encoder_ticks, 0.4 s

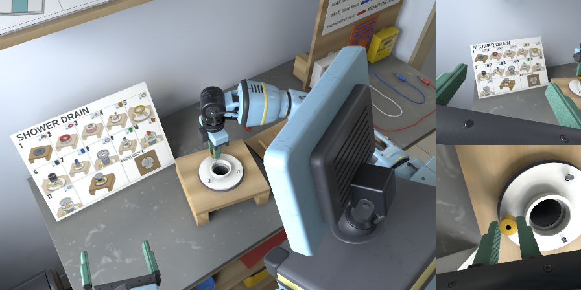R joints 123 11 -88 62 -87 95 157, 614 -67 964, 0 -1 -100, -96 28 0, 24. L joints 35 47 47 143 -102 71 -7, 414 373 1180, 93 -36 -7, -36 -88 -29, 110. Torso joints 389. Base. Camera 18 448 1910, 49 -43 -76, -67 -74 -1
3446,2170,1042,2748,1055,3125,3838,24,2445,2584,2588,3678,892,2859,1965,110,389,0,0,2048

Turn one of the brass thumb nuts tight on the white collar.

3446,2173,1043,2753,1054,3123,3841,37,2445,2584,2588,3678,893,2859,1964,110,389,0,0,2048
